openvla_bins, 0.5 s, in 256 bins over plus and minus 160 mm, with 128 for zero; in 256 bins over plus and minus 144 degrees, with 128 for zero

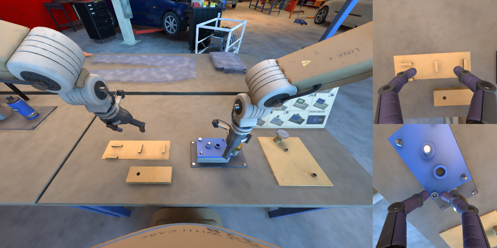R 164 110 490, 0 66 75, 57 -62 55, 20, tips 0 -19 146, 0 18 147. L -215 22 482, 0 40 91, 100 2 -1, 72, tips 0 45 146, 0 -44 147. Base. Head 0 48. Camera 518, 0 -67 -75

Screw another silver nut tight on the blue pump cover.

128 128 128 128 127 126 21 128 132 128 128 124 128 128 128 128 128 128 128 144 128 128 128 128 128 128 128 128 128 128 128
